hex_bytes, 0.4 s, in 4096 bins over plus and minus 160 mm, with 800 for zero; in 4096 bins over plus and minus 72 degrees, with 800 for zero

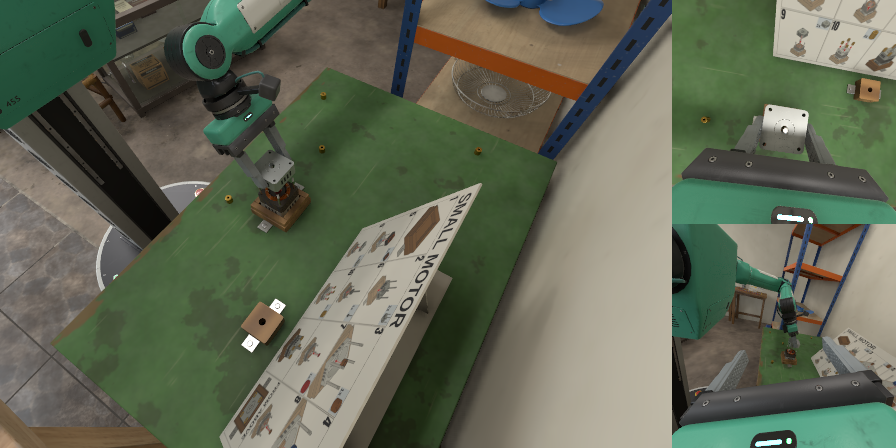R -469 288 142, 65 7 75, 70 -42 -57, 110. L -114 489 395, 37 90 -24, -55 0 -84, 58. Base. Camera 617, 0 87 50, 100 0 0

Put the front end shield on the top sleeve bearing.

8008008008008008000007C27F886B80080080090F800800800
